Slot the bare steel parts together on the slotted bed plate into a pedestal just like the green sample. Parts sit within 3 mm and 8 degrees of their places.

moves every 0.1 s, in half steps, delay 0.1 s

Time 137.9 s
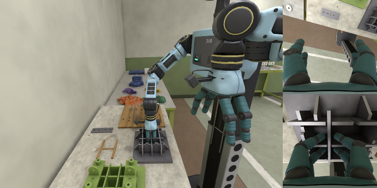C520 R510631418501600501500499600019t519482631i519517631m481517631r481483631e524549488 L545547326500600500477500597112t519566631i519434631m481434631r481566631e620503310

R500470502
R498444510500498500500
R495422520500492500500
R489416540500480500500
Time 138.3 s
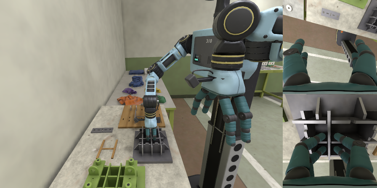C520 R510625418501600501499499600018t519483631i519517631m481517631r481483631e523548489 L545547326500600500477500597112t519566631i519434631m481434631r481566631e620503310

R482424563500468500500
R476442581500458500500
R474460589500452500500
R472474593502450498500
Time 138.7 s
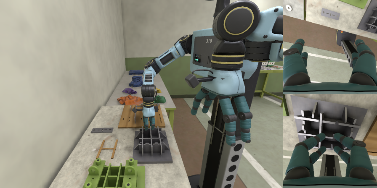C520 R507614427500600500483500598018t519483631i519517631m481517631r481483631e519542499 L545547326500600500477500597112t519566631i519434631m481434631r481566631e620503310

R472484593502450498500
R472492593502450500500
R472496593500450500500
R472500593500450500500
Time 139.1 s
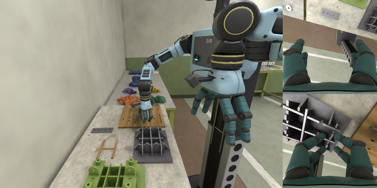C520 R502612442500600501456499590018t519483631i519517631m481517631r481483631e519537512 L545547326500600500477500597112t519566631i519434631m481434631r481566631e620503310

R472502593500450500500
R472502593500450500500
R472504593500450500500
R472504593500450500500
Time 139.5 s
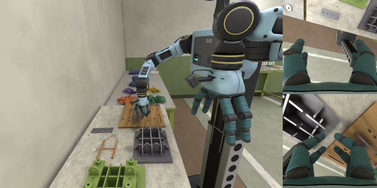C520 R498612456500600501433499575018t519483631i519517631m481517631r481483631e521532523 L545547326500600500477500597112t519566631i519434631m481434631r481566631e620503310

R472504593500450500500
R472504593500450500500
R472504593500450500500
R472506593500450500500
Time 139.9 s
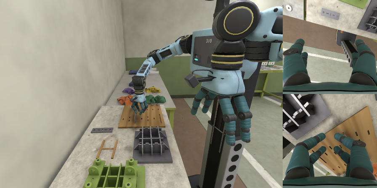C520 R493613470500600500416500553018t519483631i519517631m481517631r481483631e525528532 L545547326500600500477500597112t519566631i519434631m481434631r481566631e620503310

R471510593500450500500
R471518593500450500500
R472526591500450500500
R472540589500452500500
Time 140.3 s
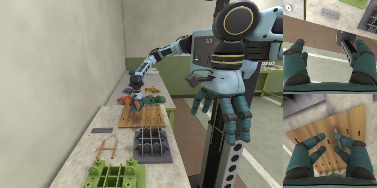C520 R489615485500600500404500528018t519483631i519517631m481517631r481483631e530525538 L545547326500600500477500597112t519566631i519434631m481434631r481566631e620503310

R474558585500454500500
R480572569500464500500
R489580546500476502500
R495572524
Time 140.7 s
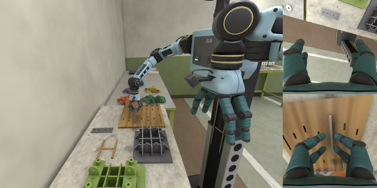C520 R485624497501600499400501505018t519483631i519517631m481517631r481483631e532525540 L545547326500600500477500597112t519566631i519434631m481434631r481566631e620503310

R500560510502494502500
R502540504
hold
hold
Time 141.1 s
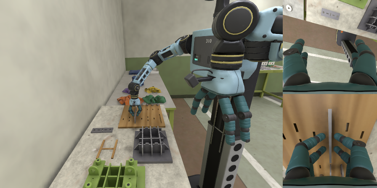C520 R484633499500600500400500501018t519483631i519517631m481517631r481483631e531530537 L545547326500600500477500597112t519566631i519434631m481434631r481566631e620503310

R502502500
hold
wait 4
R502500498
hold
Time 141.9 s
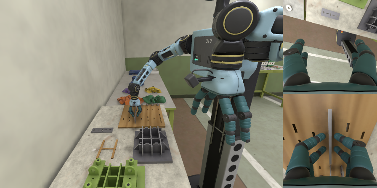C520 R484634499500600500400500501018t519483631i519517631m481517631r481483631e531531536 L545547326500600500477500597112t519566631i519434631m481434631r481566631e620503310

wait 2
Rt500502500i500498500m500498500r500502500
Rt500505500i500495500m500495500r500504500
Rr500504500
Rt500505500i500495500m500495500r500504500
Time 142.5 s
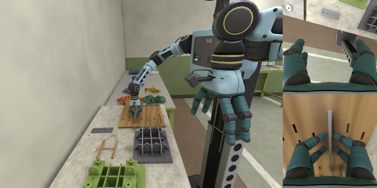C520 R484634499500600500400500501015t519484631i519516631m481516631r481484631e531531536 L545547326500600500477500597112t519566631i519434631m481434631r481566631e620503310

Rt500505500i500495500m500495500r500504500
Rt500505500i500495500m500495500r500504500
Rt500505500i500495500m500495500r500504500
Rt499500500i500499500m500499500r500504500
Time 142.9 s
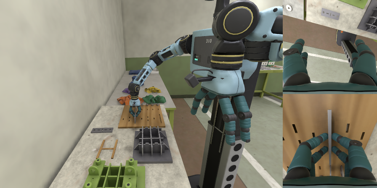C520 R484634499500600500400500501004t519490631i519510631m481511631r481489631e531531536 L545547326500600500477500597112t519566631i519434631m481434631r481566631e620503310

Ri500500499m500500499r500505500
Rt500508497i500488495m500488495r500509496
R502498502t500519491i500473485m500473485r500523487
R502486502t500526484i500462473m500462473r500535474
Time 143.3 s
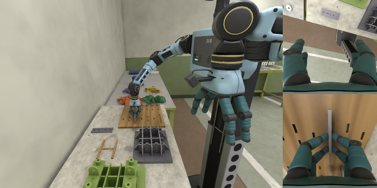C520 R484634499500600500400500501001t518492631i519509631m481509631r481492631e531531536 L545547326500600500477500597112t519566631i519434631m481434631r481566631e620503310

R502466502t500527483i500462471m500462471r500536472
R504438496498502500500
R506412490500506500500
R513404474500518500500
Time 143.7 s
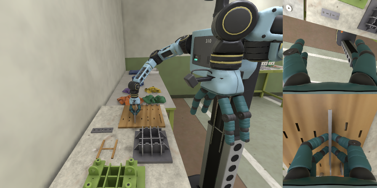C520 R484629499500600500400500502000t518493631i519508631m481508631r481493630e531529538 L545547326500600500477500597112t519566631i519434631m481434631r481566631e620503310

R521408453500532500500
R526424437500542500500
R530442427500548500500
R532458423500550500500
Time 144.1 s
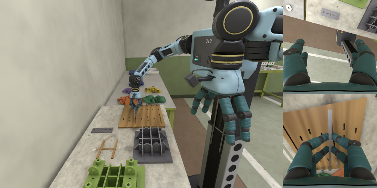C520 R487615492499600500402499518000t518493631i519508631m481508631r481493630e533524542 L545547326500600500477500597112t519566631i519434631m481434631r481566631e620503310

R532470423500550500500e477504477
R532478423500550500500
R532484423500550500500
R534488423498550500500
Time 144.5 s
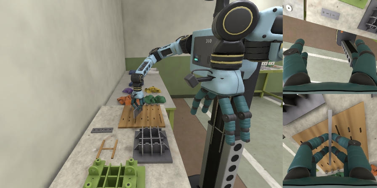C520 R492611479500600501410499544000t518493631i519508631m481508631r481493630e530524539 L545547326500600500477500597112t519566631i519434631m481434631r481566631e620503310

R534490423498552500500
R534490423498552500500
R532492423500550502500
R534492423500550502500
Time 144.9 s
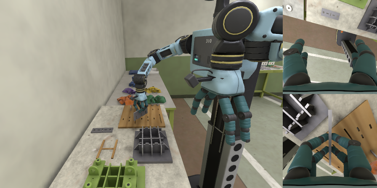C520 R497610467500600500426500568000t518493631i519508631m481508631r481493630e526527533 L545547326500600500477500597112t519566631i519434631m481434631r481566631e620503310

R534492423500550502500
R534492423500550500500
R532494423500550500500
R532496423498550500500
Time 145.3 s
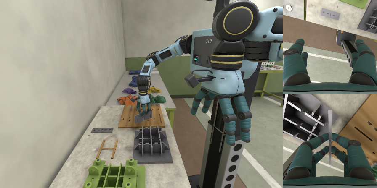C520 R501609455499600501448499585000t518493630i519508631m481508631r481493630e523532526 L545547326500600500477500597112t519566631i519434631m481434631r481566631e620503310

R532496423498550500500
R534500425498552500500
R534502425500552500500
R532508427500550500500
